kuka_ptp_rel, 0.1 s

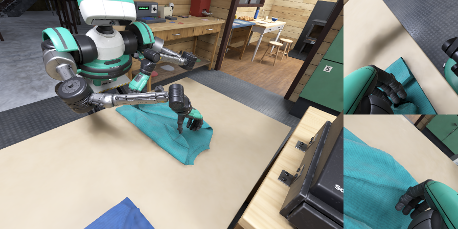R joints 94 14 -69 61 96 -75 -47, 618 31 848, 1 -3 -100, 2 100 -3, 37, tips 15 21 125, 21 73 125, 4 73 125, -13 73 122, -28 75 109. L joints 79 44 -65 139 82 -81 0, 312 20 847, 1 16 -99, 0 99 16, 28, tips 15 -25 124, 21 -68 125, 4 -68 125, -12 -68 122, -28 -70 109. Torso joints 142. Base. Camera 924 -430 1331, -51 61 -61, 71 69 9

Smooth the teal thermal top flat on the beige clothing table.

R: PTP_REL {A1 1.05, A2 -0.13, A3 0.58, A4 0.10, A5 0.20, A6 -1.09, A7 0.75}
R: GRIP(38.1)
L: PTP_REL {A1 0.45, A2 0.83, A3 2.12, A4 0.17, A5 2.42, A6 0.05, A7 -0.44}
L: GRIP(28.0)
